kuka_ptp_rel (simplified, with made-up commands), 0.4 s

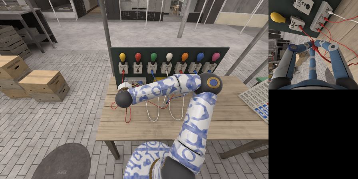R joints 34 56 102 133 66 -88 108, 503 199 307, 85 2 -53, -53 1 -85, 11, tips 0 -11 146, 14 5 146, -14 5 146. Torso joints 569. Base. Head 0 46. Camera 20 151 774, 70 0 -72, 0 -100 0

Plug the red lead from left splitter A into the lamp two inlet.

PTP_REL {A1 4.70, A2 4.91, A3 -6.61, A4 -7.09, A5 -8.17, A6 9.04, A7 -8.21}
GRIP(0.0)
